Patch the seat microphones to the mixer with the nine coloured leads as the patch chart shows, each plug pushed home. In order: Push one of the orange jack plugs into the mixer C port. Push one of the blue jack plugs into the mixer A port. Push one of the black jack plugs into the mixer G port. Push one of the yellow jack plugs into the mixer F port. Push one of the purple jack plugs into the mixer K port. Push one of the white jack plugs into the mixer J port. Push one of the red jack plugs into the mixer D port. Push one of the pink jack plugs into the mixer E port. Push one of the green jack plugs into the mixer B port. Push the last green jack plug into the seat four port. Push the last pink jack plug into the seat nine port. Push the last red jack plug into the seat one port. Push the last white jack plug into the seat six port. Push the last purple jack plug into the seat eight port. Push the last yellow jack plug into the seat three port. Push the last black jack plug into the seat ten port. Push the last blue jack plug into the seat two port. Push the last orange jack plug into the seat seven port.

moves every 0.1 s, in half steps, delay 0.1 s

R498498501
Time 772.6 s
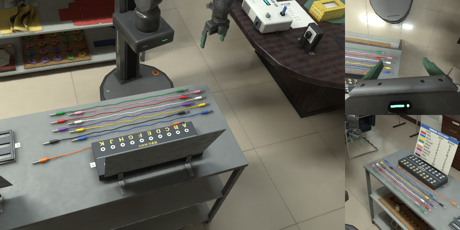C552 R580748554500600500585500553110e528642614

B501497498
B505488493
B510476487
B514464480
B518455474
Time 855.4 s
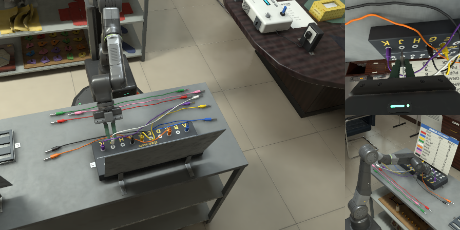C552 R473782430522571433595500532014e460701553

hold
hold
R501500502
R501504504502500499500
R501506504
R499508503
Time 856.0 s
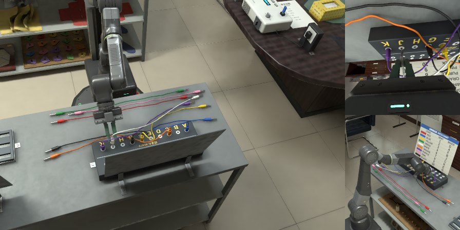C552 R473783430522572434595500532014e460701553

R498514501
R501522502
R501528502
R501532502
R501538502
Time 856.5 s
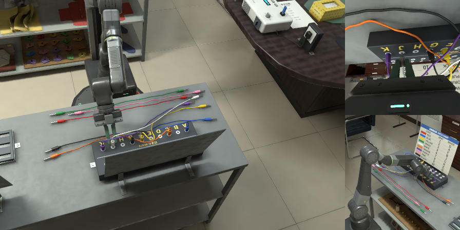C552 R473788430522571433595500532014e460702552

R499538503
R501532502
R501516502
R501506502
R501496502
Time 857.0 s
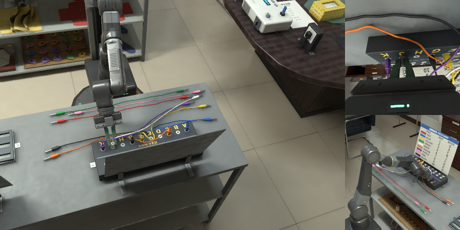C552 R473791430523570432595500532014e461702550

R501494502
hold
hold
R499494503500500500510
R499494503500500500509
hold
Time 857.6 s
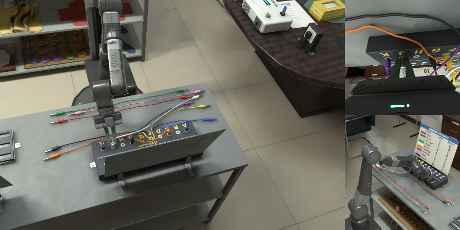C552 R473791430522572434595500532014e461702550

hold
R501500502
hold
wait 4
R495484515
R490468531500502500500
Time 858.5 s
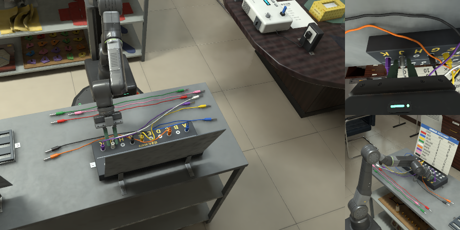C552 R473790430522572434595500532023e461702550

R485456546507510502500
R482454556517518506500
R481456565524524506500
R482464571525526505500
R497474573527528505500
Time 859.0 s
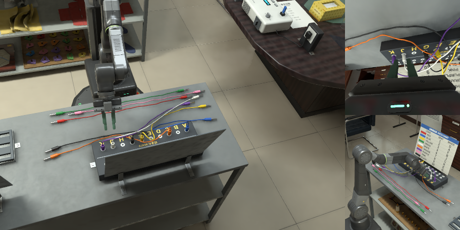C552 R468779444511581442598500518023e459699563

R518482572529528504500
R540488568529528502500
R553492563528528500500
R560494559529526498500
R563496555528526496500
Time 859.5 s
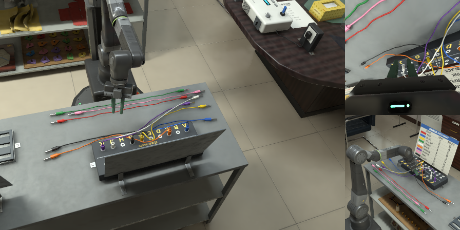C552 R477775462497593463600500492023e459698572

R565498555528528496500
R567500554528528494500
R567500550529526491500
R569500549529526491500
R571500548528526490500
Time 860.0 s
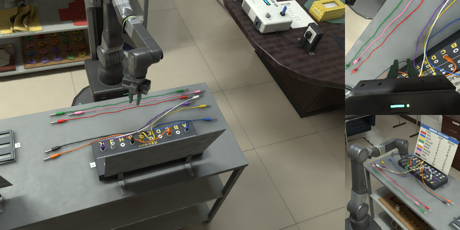C552 R494774476496599488595500468023e463698568

R571500548527526488500
R569500547525528487500
R571500546524528485500
R570502544523526483500
R570502544523526483500
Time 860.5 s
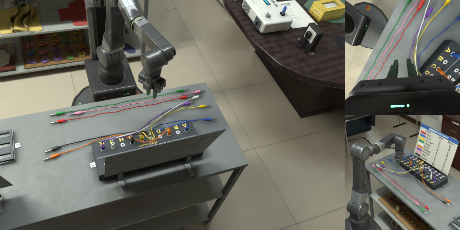C552 R513774489507599510583500445023e468699565

R568502545523528483500
R568502545523528481500
R568504545520526478500
R568506545520526478500
R567508543519528476500
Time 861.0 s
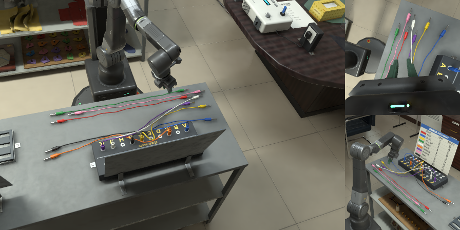C552 R531775500528593525567500426023e470700564

R567510543517528477500
R565516542514528475500
R562524541514528475500
R552538536514528474500
R542550527512526474500
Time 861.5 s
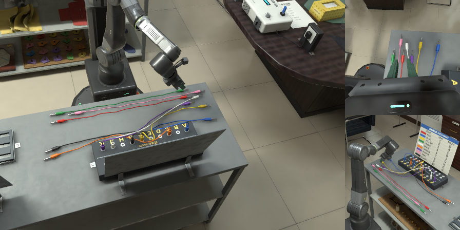C552 R548780511553580528546500411023e469699568

R525558514509522478500
R508558505506518483500
R500548500503510490500
R498534501
R498516501
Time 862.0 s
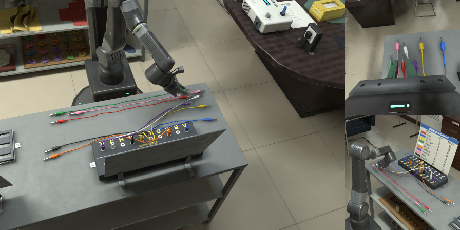C552 R553794514568570523532500405023e470699566

R498504501
hold
hold
R498514501
R496530500
R497534499
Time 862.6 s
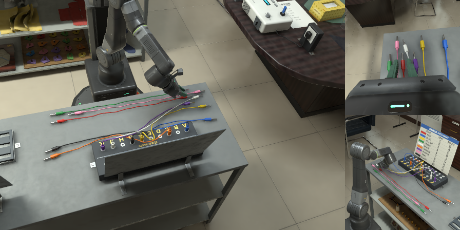C552 R553798514568570523532500405023e471700564

R498528501
R498522501
R498516501
R498508501
hold
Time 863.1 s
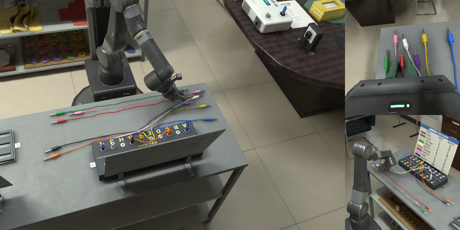C552 R553804514568570523532500405023e474701560

hold
R498500501500500500477
hold
hold
hold
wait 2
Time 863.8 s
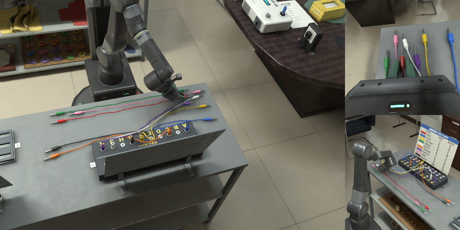C552 R552804514568569523532501405014e474701560

hold
hold
hold
hold
R497484499
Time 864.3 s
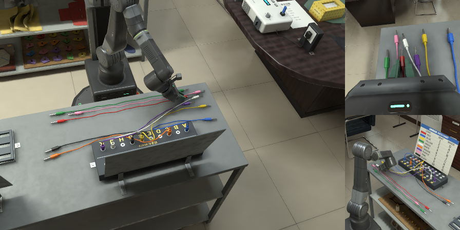C552 R552804514568569523532501405014e474701560

R495466498498498501500
R492456501495488510500
R490458502492478520500
R489458500489476523500
R487460499488474524500
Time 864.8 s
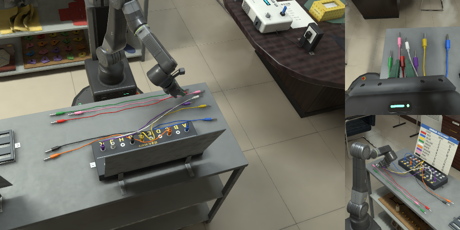C552 R551795514558577527542500409014e472700564

R483464495487474522500
R481468490487474522500
R479470484485472523500
R476474481482472521500
R472478476482474520500
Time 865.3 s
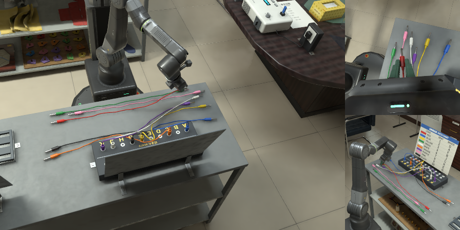C552 R546786511534590527563500422014e474700565

R471482473482474520500
R472484470482474520500
R472486470479474518500
R469488469478474517500
R469490467478474515500
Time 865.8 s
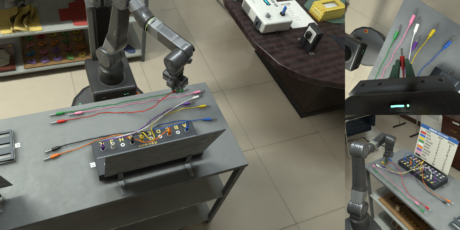C552 R538782503512598516580500440014e476701564

R468492465478474515500
R468492465477474513500
R468492465474474512500
R470492464474472512500
R470494464474472510500
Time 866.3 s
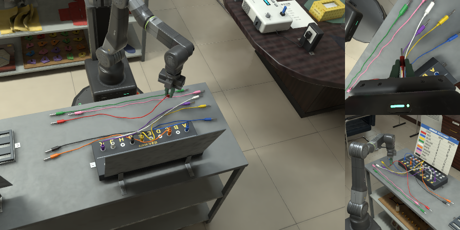C552 R530780493498600495592500461014e475700566

R471494462473474508500
R470494460473474508500
R472494459474474505500
R474494458474474503500
R476494458473474502500
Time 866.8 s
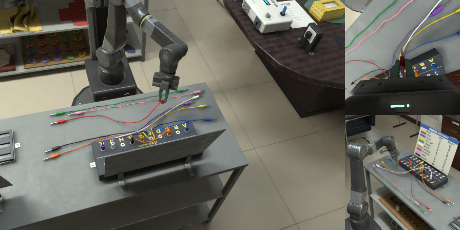C552 R523779483495596471599500486014e471699569

R478494457473474502500
R480496456472474500500
R485496454472474500500
R487496454471474498500
R493500452473474495500
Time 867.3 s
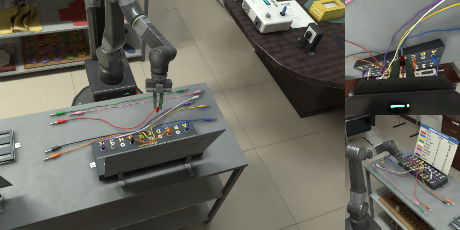C552 R518778470505585448599501510014e466698572

R499502451475474495500
R506506449476476494500
R514508446478480493500
R518510444488488496500
R520510444495496498500
